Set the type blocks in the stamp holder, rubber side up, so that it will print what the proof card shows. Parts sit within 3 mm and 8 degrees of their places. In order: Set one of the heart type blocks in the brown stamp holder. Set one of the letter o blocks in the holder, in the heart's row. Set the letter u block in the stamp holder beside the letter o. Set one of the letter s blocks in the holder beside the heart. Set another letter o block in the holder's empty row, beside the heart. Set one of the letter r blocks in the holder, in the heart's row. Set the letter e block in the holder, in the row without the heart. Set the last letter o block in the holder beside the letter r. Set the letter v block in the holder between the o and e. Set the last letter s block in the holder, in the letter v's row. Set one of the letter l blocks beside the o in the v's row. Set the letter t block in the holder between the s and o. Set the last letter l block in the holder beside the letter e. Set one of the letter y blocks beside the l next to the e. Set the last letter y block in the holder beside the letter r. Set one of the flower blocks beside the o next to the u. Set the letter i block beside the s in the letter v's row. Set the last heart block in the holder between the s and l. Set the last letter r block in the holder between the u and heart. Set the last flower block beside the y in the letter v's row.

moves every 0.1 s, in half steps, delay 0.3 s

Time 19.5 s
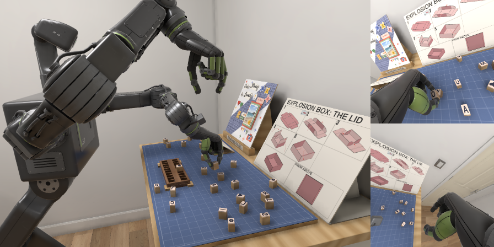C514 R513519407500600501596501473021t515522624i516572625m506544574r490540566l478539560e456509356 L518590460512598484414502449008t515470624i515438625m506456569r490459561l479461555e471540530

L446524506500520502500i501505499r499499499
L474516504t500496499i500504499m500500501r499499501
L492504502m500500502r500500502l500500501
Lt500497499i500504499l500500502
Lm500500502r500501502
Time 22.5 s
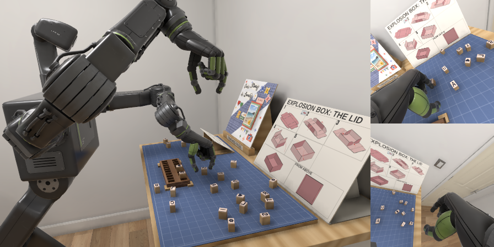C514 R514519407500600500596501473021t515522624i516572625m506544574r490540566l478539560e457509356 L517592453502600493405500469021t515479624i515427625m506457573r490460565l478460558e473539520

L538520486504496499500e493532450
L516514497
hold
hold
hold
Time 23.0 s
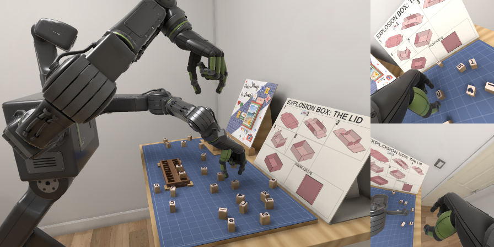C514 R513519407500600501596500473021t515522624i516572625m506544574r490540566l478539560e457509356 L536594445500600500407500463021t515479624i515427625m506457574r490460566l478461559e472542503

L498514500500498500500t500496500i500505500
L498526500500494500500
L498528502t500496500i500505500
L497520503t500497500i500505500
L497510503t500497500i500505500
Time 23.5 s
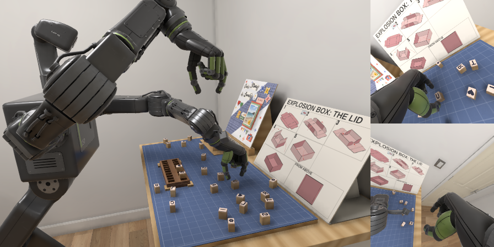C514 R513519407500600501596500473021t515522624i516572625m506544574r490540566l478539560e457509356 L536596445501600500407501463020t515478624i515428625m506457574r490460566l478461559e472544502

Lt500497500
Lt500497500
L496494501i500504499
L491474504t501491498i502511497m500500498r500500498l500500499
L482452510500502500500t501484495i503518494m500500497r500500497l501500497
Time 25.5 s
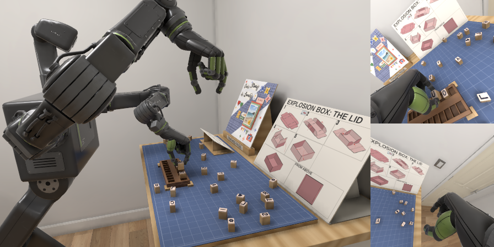C514 R513519407500600501596501473021t515522624i516572625m506544574r490540566l478539560e457509356 L491591467501600500403501478009t515471624i515438625m506456564r490459557l478459552e469541538

L498526500i500503499r500501503
L498526502t500497499m500500503r500501503l501501502
L498520502500500498500t500498499i500502499m500501503l500501502
L498516502i500502500r500500502
L496510501t500497500i500503500m500500502r500500502l500500502
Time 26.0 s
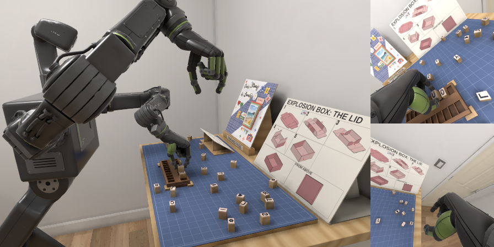C514 R513519407500600501596500473021t515522624i516572625m506544574r490540566l478539560e457509356 L491595467501600501402501479010t515472625i515438625m507456567r490459560l479460554e469543538

Lt501493499i501507499r500500501l501500500
Lt501494499m500499498r500500498l500499498
Lt501496499i501505499
Lt500497499i500503499m500500498l500500499
L498498502t500499500i500501500m500500501r500500501l501500501
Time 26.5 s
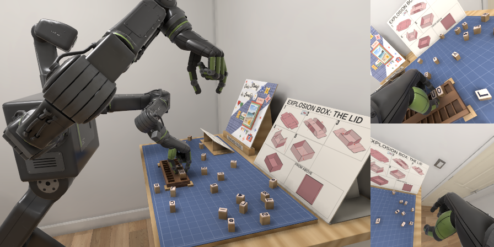C514 R513519407500600501596500473021t515522624i516572625m506544574r490540566l478539560e457509356 L491599467501600501402502478009t515471624i515437626m507456571r490459563l479461557e469546538

L498496502t500501500i500499500r500500502l500500501
L498490502t500503500i500497500m500500502l500500501
L500482502t500504500i500495500
L509470504500504500500t500509500i500490499m500500502r500500502l500500501
L523464509500510500500t500505500i500492499l501501502
L556472523500524500500m499500502r500500502l501501503e485472544
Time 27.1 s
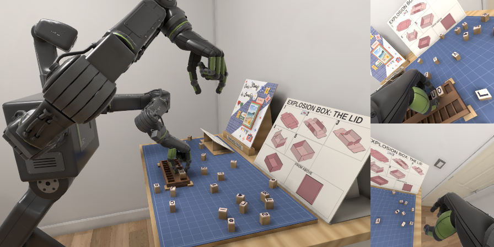C514 R513519407500600501596501473021t515522624i516572625m506544574r490540566l478539560e457509356 L491598467501600501402501479011t515473624i515436626m507456570r490459562l478460556e469545538

L590488536498538500500i500499500m499501502r500500502
L590508538498538500500
L566522529498528500500m500500502
L534520515498516498500m500500501
L511508506
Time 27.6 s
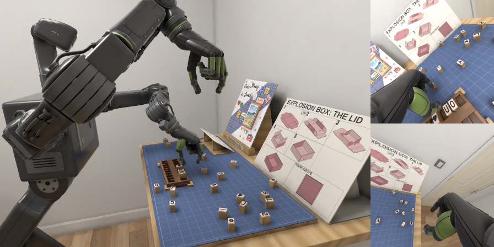C514 R513519407500600501596500473021t515522624i516572625m506544574r490540566l478539560e457509356 L503592471501600501400501496022t515479624i515427625m506456573r490459565l479461559e466540546

hold
hold
L498514500500496500500t500496500i500503500
L498528500500494500500t500495500i500510500
L498528498t500495500i500504500
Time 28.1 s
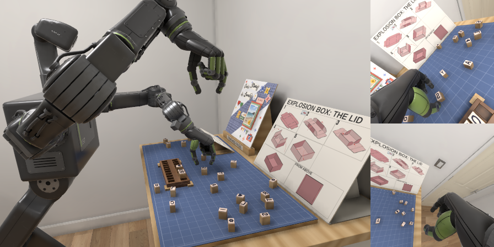C514 R513519407500600501596500473021t515522624i516572625m506544574r490540566l478539560e456509356 L513595475501600500400501509022t515479624i515427625m506457574r490459566l479461559e463543551

L498520500500498500500t500496500i500505500
L496510501t500496500i500503500
Lt499500500i500501500
Lt500492498i500509498m500500499r500500499l500500499
L498496502t500498500i500502500m500499500r500501500l500500501
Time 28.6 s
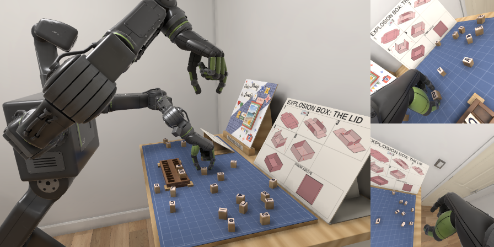C514 R513519407500600501596501473021t515522624i516572625m506544574r490540566l478539560e456509356 L513601475501600500400501506014t515474624i516433625m506457574r490459566l479461559e464546550

L497480503t501494499i501506499m500500499l500500499e500484502
L489462505500496500500t501488497i502512496m500500497r500500497l500499498
L461448510500488500500t501485496i502515495l501500497
L432446519500480500500t501489497i501511497m500500497l501499497
L411462525500472500500i501510497m500500497r500500497
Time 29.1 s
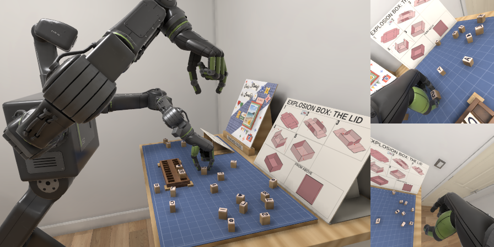C514 R513519407500600500596500473021t515522624i516572625m506544574r490540566l478539560e456509356 L512600475501600500400501506009t515471624i516436626m506456574r490460566l479461559e464545550

L402484530500470500500t501491498i501508498m500500497l500500498e496490509
L421498523500476500500t501493498i501507498m500500497r500500497l500500498e497494507
L449502517500484502500t501494499i501506499m500500497r500500497l500500498
L475502509502492502500t500496499i500504499r500499498l500499498
L490500502t500497499i500503499l500499500
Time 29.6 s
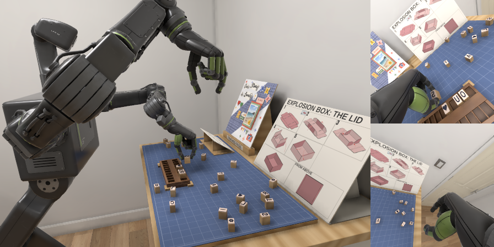C514 R513519407500600501596500473021t515522624i516572625m506544574r490540566l478539560e456509356 L494590480501600500401501487008t515470624i515438625m506456569r490460561l479460555e462540553

Lm500500501r499499501l500500501
Lt500498499i500502499m500500503r499500503l500500502
Lt500497499i500503499l500501502
Lt500494499i501506499
L498506500t501489497i502510497m500500498r500499499l501500499
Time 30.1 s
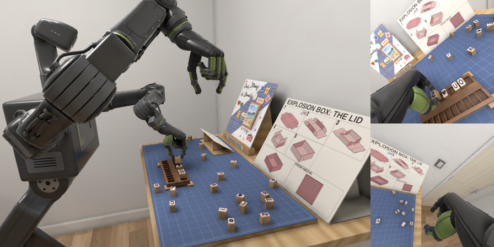C514 R513519407500600500596501473021t515522624i516572625m506544574r490540566l478539560e457509356 L488591482501600500402501479009t515471624i515437625m506456566r490459559l479459554e462540553

L500518500t501487497i502513496m500500497r500499497l501499498
L500526500502498498500t501490498i502511497
L498526500i501509498m500500497r500499497l500499498
L496522501t501492498l500499498
L496518501t501493498i501507498m500499498r500499498
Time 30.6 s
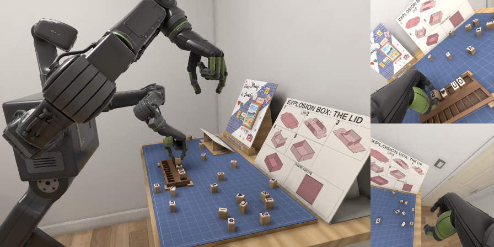C514 R513519407500600500596500473021t515522624i516572625m506544574r490540566l478539560e457509356 L488593482501600501402501479008t515470624i516438625m506456567r490458560l479460554e462542553

L498512502t500495499i500505499m500499500
Lt500497499i500504499m500500502r500500501l500501501
Lt500497499i500503499m500500503r500501503l501501502
Lt500498499i500502499m500501504r500501504l501501503
Lt500498500m500500504r500501504l501501503
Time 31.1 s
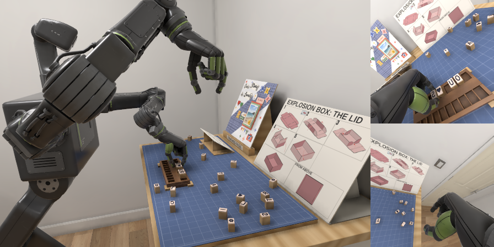C514 R513519407500600500596500473021t515522624i516572625m506544574r490540566l478539560e456509356 L488599482502600501402502479008t515470624i516437625m506456564r490457557l478458552e463545552

Lt500499500i500501500m500500501r500500501l500500501
Lt500499500i500501500m500500498r500500498l500500498
L498492500t500502500i500498500m500500498r500500498l500500498
L498484500t500504500i500496500m500500498r500500498l500500498
L501476504500498500500t500509500i500491500m500500501r500500501l500500501
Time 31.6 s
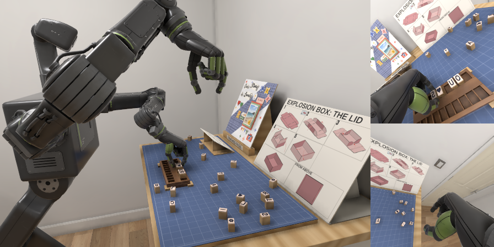C514 R513519407500600501596500473021t515522624i516572625m506544574r490540566l478539560e456509356 L488599482502600501402502479009t515471624i515437625m507456568r490459561l479460555e463545552

L504468509500494500500t501506500m500499503r500501504l500500503
L519470522500478500500m500499504
L542480544498458500500i500499500m500500506r500501505l500500503e497480507
Re500500500 L561492564498440500500r500500502e497468505
L570496577500428500500m500501504r500500502l500500502e501458496
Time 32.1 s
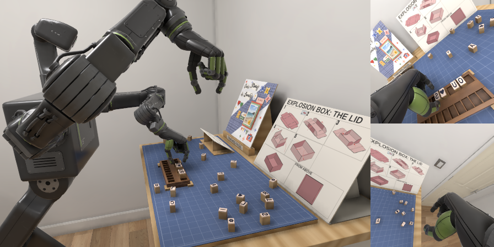C514 R513519407500600501596501473021t515522624i516572625m506544574r490540566l478539560e457509356 L489594482502600501403502477021t515478624i515429626m507456567r490459560l478460554e462543553

L573498580500426500500r500500502e502454491
L572498576500428500500e504464489
L559506563500440500500e507478484
L538518543500458498500l501501501e508488482
L520520524500478498500e506500489
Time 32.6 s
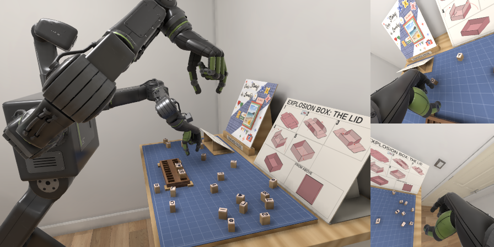C514 R513519407500600500596500473021t515522624i516572625m506544574r490540566l478539560e456509356 L505592499501600501430501429022t515479624i515428626m507457574r490460565l478460558e462534553

Le503506495
L498500502
hold
L498498500500500500500
L498506500500498500500t500495500i500505500
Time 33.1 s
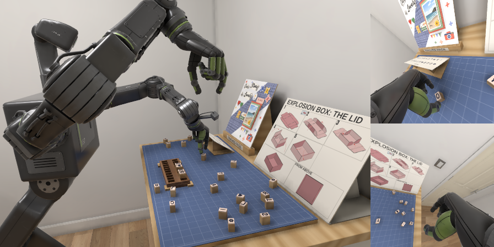C514 R513519407500600500596501473021t515522624i516572625m506544574r490540566l478539560e456509356 L515595510501600500458500409022t515479624i515428626m507457574r490460566l479461559e464532550

L498520500
L498528500500498500500i500506500
L498524500t500496500i500506500
L498516500t500496500
Lt500496500
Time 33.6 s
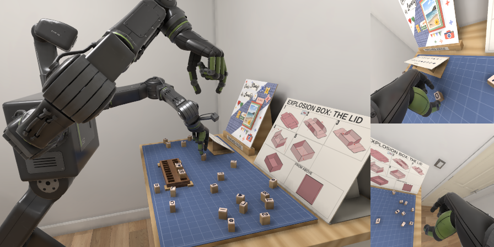C514 R513519407500600500596500473021t515522624i516572625m506544574r490540566l478539560e456509356 L515598510501600500458500409016t515476624i515431626m507457574r490460566l479461559e464533550

Lt500495499i501507498m499500499r500500499
Lt500490497i501512496m500500497r500500497l500500498
L496488501
L494472499500502500500i501509498m500500497r500500497l501500497
L482456485500512500500t501490497i502510497m500500497r500500497
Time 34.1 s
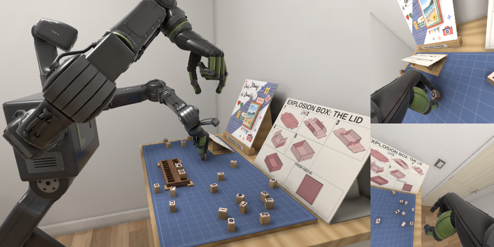C514 R513519407500600500596500473021t515522624i516572625m506544574r490540566l478539560e456509356 L515602510501600500459500409009t516471624i515437626m507457574r490460566l479461559e464535549

L462444465500528500500t501489497m500500497r500500497l501499498
L439452446500542500500t501491498m500500497r500500497l500500498e494466501
L423474429500554500500t501492498i501509497m500500497r500500497l500500498e497472497
L415490420500562500500i501508498m500500497l500500498
L413498419500562500500t501492498m500500497r500499497l500499498
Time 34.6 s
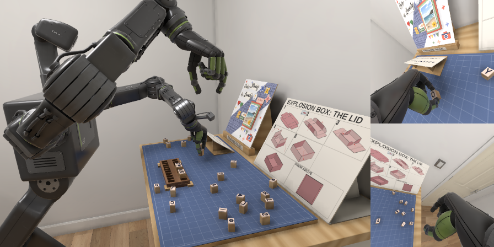C514 R513519407500600500596501473021t515522624i516572625m506544574r490540566l478539560e456509356 L511593506501600500450500414008t515470624i516438625m507457569r490460562l479461556e463531550

L415500422500560500500i501507498m500500497l500499498
L418500426498560502500t501493498m500499498
L431506437498550502500t501494499i501506499r499499499l500499499e511496475
L452518457500534500500i500505499r499498500
L473520477500518500500
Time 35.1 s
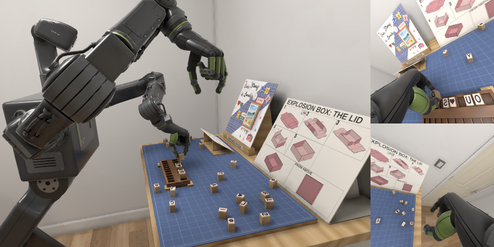C514 R513519407500600501596501473021t515522624i516572625m506544574r490540566l478539560e456509356 L489590485502600501412502452008t515471624i516438625m507456565r491459558l479460552e464527547

L488512492t500496499m500500501l500500501
Lt500497499i500504499m500500502r500500502l500501502
L498498502498500500500t500498499i500503499m500500504l501501503
Lt500498500i500502500m500501504r500501503l501501503
Lt500499500m500501504r500501503
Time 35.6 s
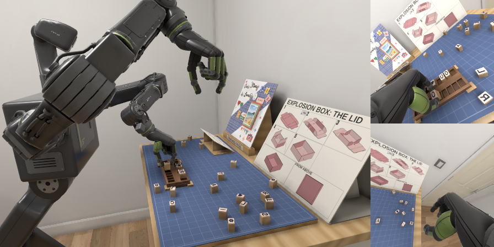C514 R513519407500600501596501473021t515522624i516572625m506544574r490540566l478539560e456509356 L478594474501600501402501479009t516471624i515438626m507456564r490458557l478459552e467528542

L500502502t500496500i500504499
L500510502502500500500t500497500i500503499
L500518502t500496499i500504499l500500501
L498522500502500498500t500497499i500503499r500500501
L498518500m499500501l500500501
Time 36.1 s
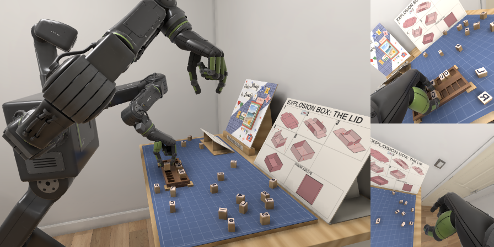C514 R513519407500600501596500473021t515522624i516572625m506544574r490540566l478539560e456509356 L478594474501600500402501479009t516472624i515437626m507457569r490459561l479460555e467528542

Lm499500502r500501501l501500501
Lt500498500i500502500r500501501
Lm500500502r500500502l500501501
hold
Lt500499500i500501500r500500501
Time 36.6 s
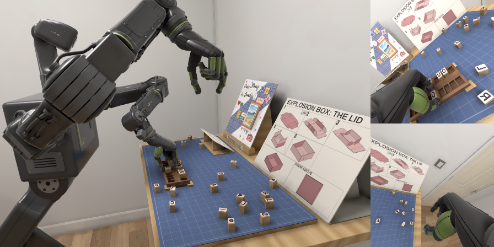C514 R513519407500600501596501473021t515522624i516572625m506544574r490540566l478539560e456509356 L478599474502600501402502479009t515471624i515438626m506457570r490459562l479460556e468531541

Lt500500499i500500499m500500499r500500499l500499499
L498492502t500502500i500498500
L498484502t500504500i500496500
L496474499500504500500t500509500i500490500m500500501l501500501
L495468495500510500500t500506500m500500502r500500502
L492470483500526500500t500503500i500495500l500500502e493476508
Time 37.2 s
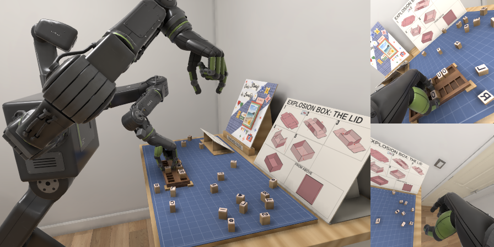C514 R513519407500600501596501473021t515522624i516572625m506544574r490540566l478539560e456509356 L478598474502600501402502479011t515473624i515436626m506457571r490459563l478460557e467531541

L489482468500550500500i500499500m500500502e492480512
L484492454498572500500r500500501l500500501e489490523
L480498447498584502500e488500529
L480498445498590500500m500499501e488502527
L481496443498592500500l501501501e492498518
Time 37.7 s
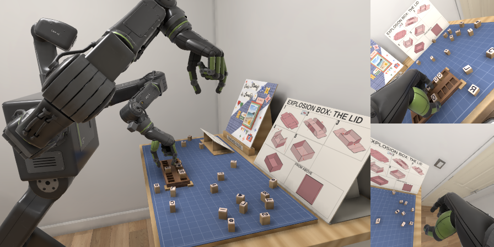C514 R513519407500600501596500473021t515522624i516572625m506544574r490540566l478539560e456508356 L477592469502600501400501507022t515479625i515427626m506457573r490459565l478460558e466526543

L481498443498590500500e497494505
L482500445498588500500
L484506454498574500500
L489518468498550500500
L494520483498528500500
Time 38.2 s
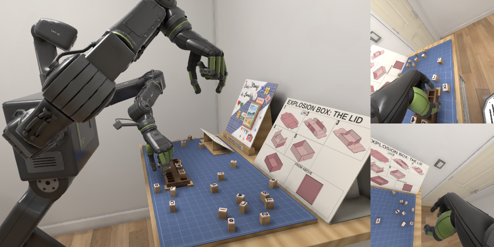C514 R513519407500600500596500473021t515522624i516572625m506544574r490540566l478539560e456508356 L472592454501600501438500579022t515479625i515427626m506456574r490459566l479461560e464524547

L497510495
L496502501
hold
hold
L498514502500502500500t500494500i500506500
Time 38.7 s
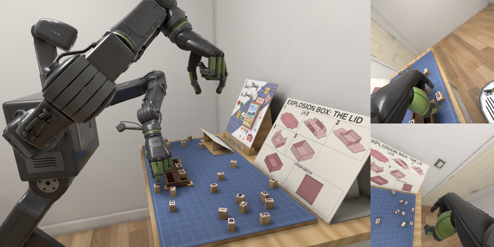C514 R513519407500600501596501473021t515522624i516572625m506544574r490540566l478539560e456509356 L470596447501600500467500595022t515479625i515427626m506456574r490459566l479461560e466525543

L498528502
L496528501500502500500i500507500
L496520501t500495500i500505500
L498512500t500496499i500505499
Lt500488497i501513496m500500497r500500498l500499498
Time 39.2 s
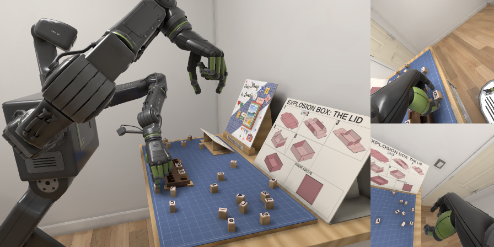C514 R513519407500600501596500473021t515522624i516572625m506544574r490540566l478539560e456509356 L470600447501600500468500595015t515474625i515432626m506456574r490459566l479461560e466528543

L498498502t500498500i500501500m500501500r500500501l500499500
L498494502t500498500i500503500
L499478506500496500500t501494498i501507498m500500499r500500499l500500499
L501460514500490500500t501492498i502510497m500500497r500500497l500500497e489466515
L509446541500468500500t500494498i501507498
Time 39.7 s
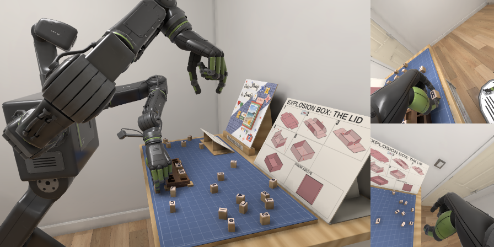C514 R513519407500600501596500473021t515522624i516572625m506544574r490540566l478539560e456509356 L470602447501600500469500595009t515471624i515436626m506457574r490459565l479460559e467530543

L519446569500442500500t500496499i500504499m500500497r500500497l501500498
L526464593500422500500m500500497r500500497l500499498
L529486606500410500500m500500497
L533498612500404500500i501503499r500499498e468504550
L533500612502404500500t500496499e474500539
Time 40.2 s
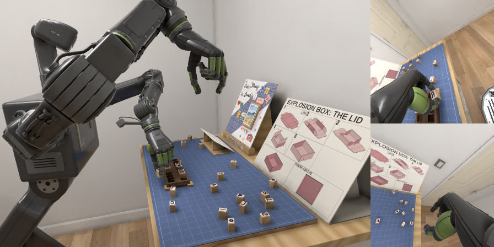C514 R513519407500600501596500473021t515522624i516572625m506544574r490540566l478539560e456509356 L473591458501600500441500580009t515471624i515438625m507457570r490460562l479460556e462524550

L532498610502406500500e477498527
L528502602502412502500t500495499i500505499m500499499
L521514577502434502500t501493498i500507498m500499498r500500499l501500499
L513524548502458500500t501492498i501508498m500499498r500499498l500500498
L505518523502480500500m500500497
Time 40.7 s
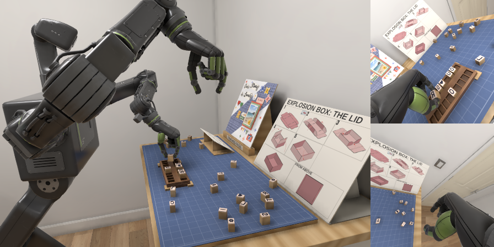C514 R513519407500600500596500473021t515522624i516572625m506544574r490540566l478539560e456509356 L482590487501600499400501506009t515471624i516437625m507457568r490459560l478459555e453525564

Lt501493499i501507498m500500498r499499498l500499498
L498500500502498500500t501494499
hold
Lt501495499i501505499
Lm500500501r500500501l501501501
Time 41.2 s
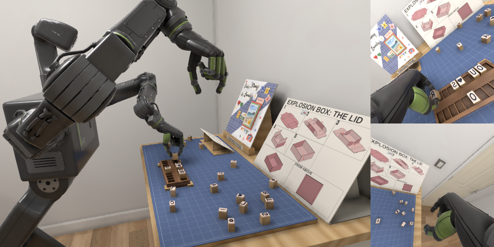C514 R513519407500600500596501473021t515522624i516572625m506544574r490540566l478539560e456509356 L485594497501600500402501479009t515470624i515438625m507456565r490458558l478459552e452528566

Lt500496499i500504499m500500502
Lt500497499i500504499r500501502l501501502
L498498498t500498499i500503499m500500503r500501502l500501502
Lr500501503l500501502
Lt500497499m500500503l500501502
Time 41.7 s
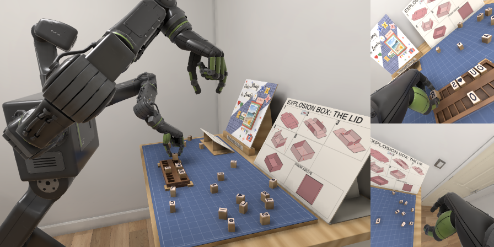C514 R513519407500600500596500473021t515522624i516572625m506544574r490540566l478539560e456509356 L485594497501600500402501478009t516471624i515437625m507456566r490458558l479459553e452528565

Lt500493499i501506499m500500501r500500501l501500501
Lt501490498i502510498m500500498r500499498l501499499
L500504500t501489498i502511497l501499498
L500512498502500500500t500491498i501510497m500500497r500499497
L500518498t500494499i500507498m500500497r500499497l500500498
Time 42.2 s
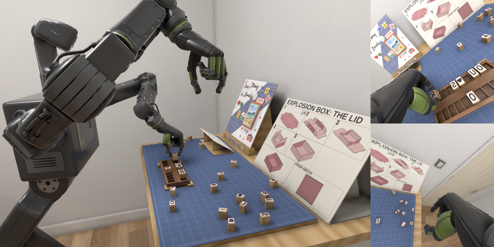C514 R513519407500600500596500473021t515522624i516572625m506544574r490540566l478539560e456509356 L485594496501600500402501478009t515471624i515437625m507456569r490459561l479460556e452528565

L498522498t500495499i500505499m500500499r500500498l500499499
L498518500t500496499i500503499m500500501r500500501
Lt500497499m499500503r500501502l500500502
Li500503499m499500503r500501503l500501503
Lt500498500i500502500m500500503r500501503
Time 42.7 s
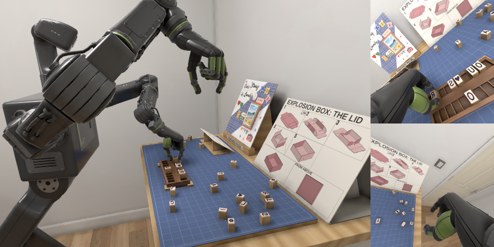C514 R513519407500600500596500473021t515522624i516572625m506544574r490540566l478539560e456509356 L485598496501600501402501478009t515471624i515438626m507456565r490458557l478459553e454530564

L498500500m500500503r500501503l501501502
L498498500t500499500i500501500m500500501r500500501l501500500
Lt500500499m500500498r500500498l500499499
L498492500t500502500i500498500m500500498r500500498l500500499
L498484500t500504500i500496500r500500498l500500499e498484500
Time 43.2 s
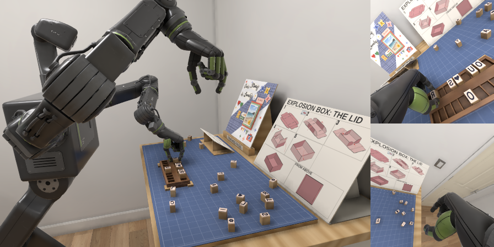C514 R513519407500600500596500473021t515522624i516572625m506544574r490540566l478539560e456509356 L485599496501600501402501478010t515472625i515437626m506456569r490459562l479460556e454531564

L497474507500502500500t500508500i500490499m500500501r500500501l500500501
L495466515500508500500t500506500i500492499m500500502r500500502l500501502
L491470543500524500500t500503500r500500504l501501504
L485482579500546500500m500500505r500500504
L479494601500556500500r500500502e340514613
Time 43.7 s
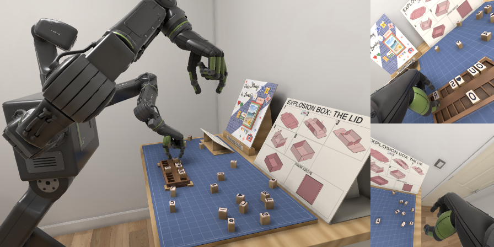C514 R513519407500600500596500473021t515522624i516572625m506544574r490540566l478539560e456509356 L485595497501600501402501479019t515477624i515431625m507456568r490459561l478460555e453528565

L479498599498556500500m500500504r500500502l500500501e337522587
L481498590498552500500l500500501
L483498583500550500500
L485498579502548500500
L486498577500548500500
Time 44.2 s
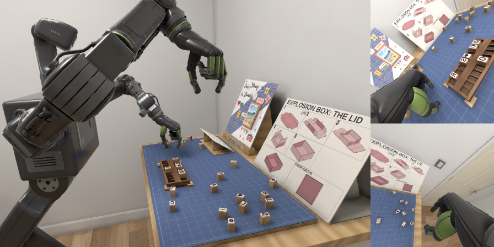C514 R513519408500600500596500473021t515522624i516572625m506544574r490540566l478539560e456509356 L480592519500600500403500522022t515479624i515427625m507456574r490459565l479461559e421530587

L485498579500548500500
L481498584500552500500
L480498586500554500500
L485506573500546500500
L489520552500534500500
